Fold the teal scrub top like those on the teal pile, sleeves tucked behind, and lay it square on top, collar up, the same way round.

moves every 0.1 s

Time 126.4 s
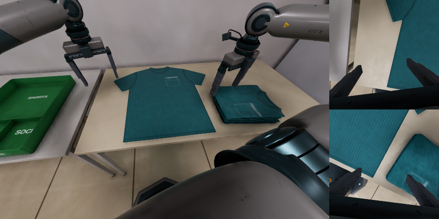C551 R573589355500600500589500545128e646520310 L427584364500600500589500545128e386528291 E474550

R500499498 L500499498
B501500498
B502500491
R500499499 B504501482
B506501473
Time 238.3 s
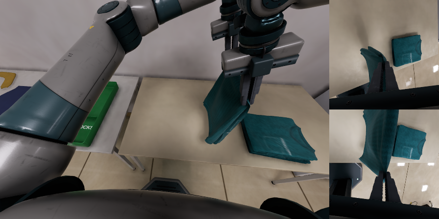C553 R569567310538592495591462487007e625492296 L576567365538592495591461487007e472527340 E505552

R518496496499500497500e508492485 L518496496500500497500
R514497496499500497500e506493487 L515497496500500497500
R510498496e504496491 L510498497
R506498497 L507498497500500498500
hold
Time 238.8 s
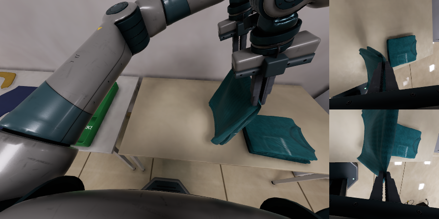C553 R576566309541591494590459487007e628489291 L582566364541591494590458487007e477527339 E505552

R500499499501500499500
hold
hold
hold
hold
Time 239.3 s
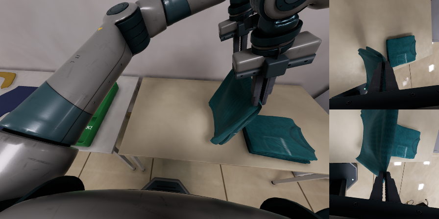C553 R576566309541591494590458487007e628489291 L583566364542591494590458487007e477527339 E505552

hold
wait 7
B500496500
B500489500
B500482500
B500475499
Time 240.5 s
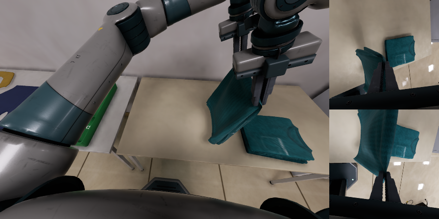C553 R576566309542591494590458487007e628489291 L583566364542591494590458487007e477527339 E505552

B500469499
B500463499
B500458499
B500453499
B499448499
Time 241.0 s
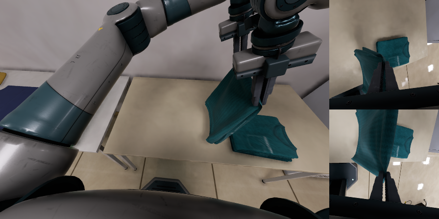C553 R576566309542591494590458487007e626489291 L583566364542591494590458487007e476527339 E505552

B499444499
B500440499
B500436499
B500433499
R500499499 B500432499
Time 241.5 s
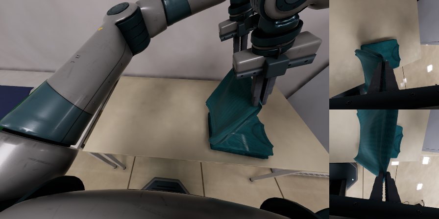C553 R576566309541591494590458487007e625489291 L583566364542591494590458487007e474527339 E505552

B500431499
B499430499
B499430499
B500431498
B500432498
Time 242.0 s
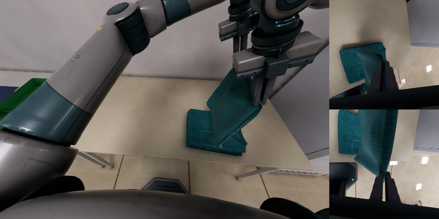C553 R576566309541591494590458487007e624489291 L583566364542591494590458487007e474527339 E505552

B500433499
B499435499
B500439499
B500443499
B500447499
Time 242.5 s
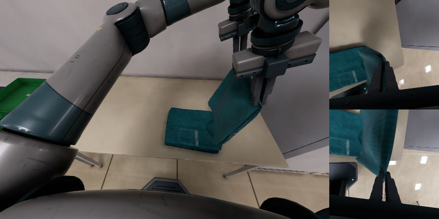C553 R576566309541591494590458487007e625489291 L582566364542591494590458487007e474527339 E505552

B499452499
B500457499
B500462499
B500468499
B500475500
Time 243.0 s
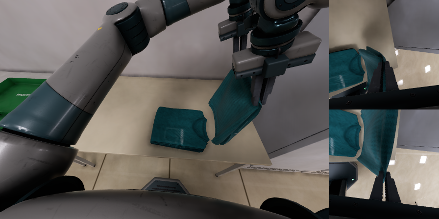C553 R576566309541591494590458487007e626489291 L582566364541591494590458487007e475527339 E505552

B500481500
B500487500
hold
hold
hold
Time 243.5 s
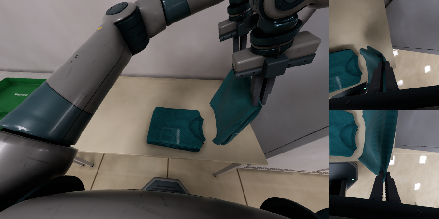C553 R576566309541591494590458487007e627489291 L582566364542591494590458487007e477527339 E505552

hold
hold
hold
hold
hold
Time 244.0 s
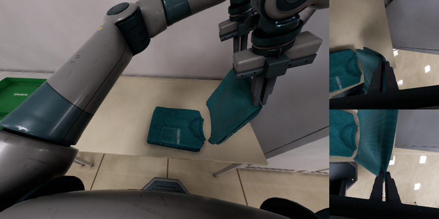C553 R576566309541591494590458487007e628489291 L583566364542591494590458487007e477527339 E505552

hold
hold
hold
hold
hold
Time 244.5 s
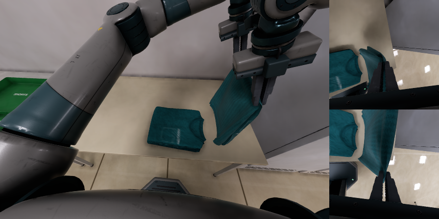C553 R576566309541591494590458487007e628489291 L583566364542591494590458487007e478527339 E505552

hold
hold
hold
hold
hold
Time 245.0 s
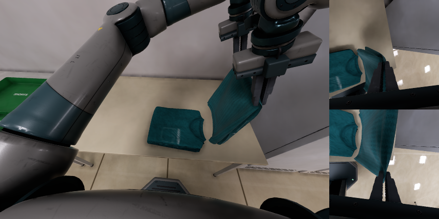C553 R576566309541591494590458487007e628489291 L583566364542591494590458487007e478527339 E505552

hold
hold
hold
hold
hold
hold
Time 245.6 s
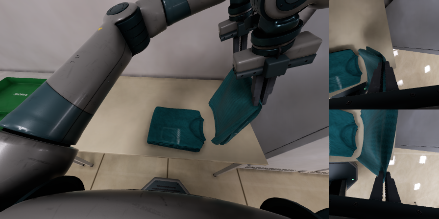C553 R576566309541591494590458487007e628489291 L583566364542591494590458487007e477527339 E505552

hold
hold
hold
hold
hold
hold
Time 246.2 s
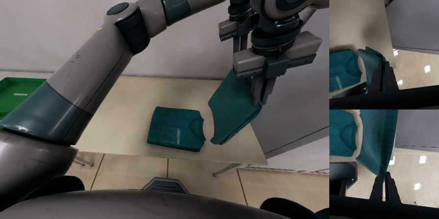C553 R576566309541591494590458487007e628489291 L583566364542591494590458487007e477527339 E505552

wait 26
R498500499 L498500499
R498502499 L498502499
R498505499 L498505499
R498509499 L498508499
R497513500 L498512500
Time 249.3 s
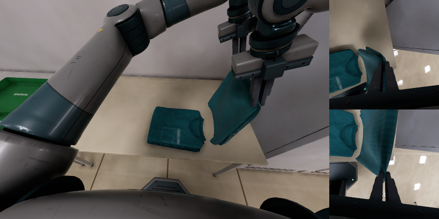C553 R576568309542591494590458487007e628490292 L583568364542591494590458487007e477528339 E505552

R497516500 L498516500
R496519501 L498520500
R495523501e495510514 L497523500
R493526501 L495526501
R491528501 L493527502
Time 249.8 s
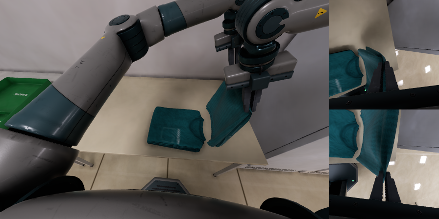C553 R575577310542591494590458487007e626494297 L582577364542591494590458487007e475534341 E505552

R489529502 L491529502
R487529502 L490529502
R485529502e484514522 L487528501
R483527501 L484526501e483516505
R480523501500500500500 L480523501
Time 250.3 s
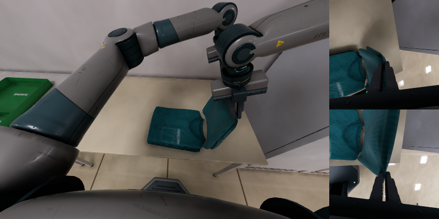C553 R570588311542591494590458487007e620499306 L579588365542591494590458487007e470542343 E505552

R477520501 L477520501
R474516502 L474516502
R471515503e471507525 L471514503
R470513503e469506524 L469513503
R469513503e468506522 L468513503
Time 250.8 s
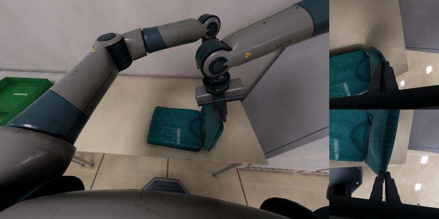C553 R559597312542591494590458487007e609502315 L568597367542591494590458487007e459546345 E505552

R469514503e469509520 L469514503
R470515503e469512519 L471515503
R471515503e470512518 L472515503
R472516502e471513517 L472516503
R472516502e471513515 L471516503
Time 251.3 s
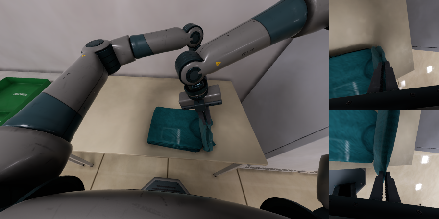C553 R547604314542591494590458487007e595507323 L556604369542591494590458487007e447551346 E505552

R472516502e471514514 L472516502
R472517503e472515514 L472516502
R473517503e472515513 L473516502
R474518503 L473517502
R474518502 L474518503
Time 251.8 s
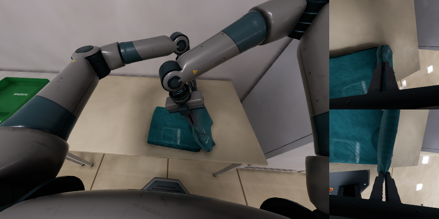C553 R536611315542590494590457487007e583512328 L544611370542591494590458487007e436556346 E505552

R474518502 L474518503
R474518502 L475518502
R475519502 L475519502
R475519502 L475519502
R476520502 L475520502
